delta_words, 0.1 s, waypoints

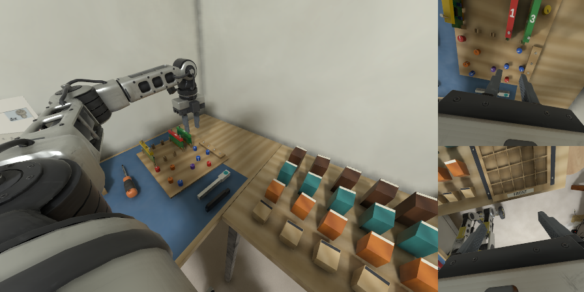R 475 209 -152, 0 100 0, 77 0 -64, 110. L -109 297 520, 0 100 -1, 73 1 69, 37. Base. Head 40 37. Camera 457, 0 61 80, 100 0 0

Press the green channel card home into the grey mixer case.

R right 0 L left 48 down 18 away 73 tipaway 1 cw 1 E498500
